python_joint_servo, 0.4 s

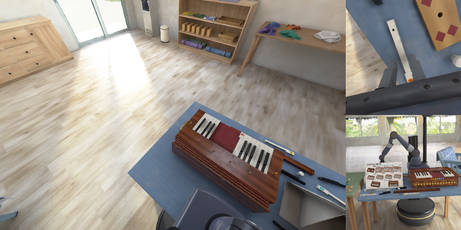R joints 93 54 89 0 37 8, 40 -456 41, 0 0 -100, 98 -18 0, 28. Torso joints 495. Base. Camera 0 198 775, 50 38 -78, 61 -79 0
arm.servo_j([1.615, 0.937, 1.552, 0.002, 0.651, 0.135])
arm.gripper.move(0.028)
torso.move(0.495)
base.move(0.000, 0.000, 0.000)

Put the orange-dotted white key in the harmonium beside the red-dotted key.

arm.servo_j([1.617, 0.992, 1.540, 0.001, 0.608, 0.133])
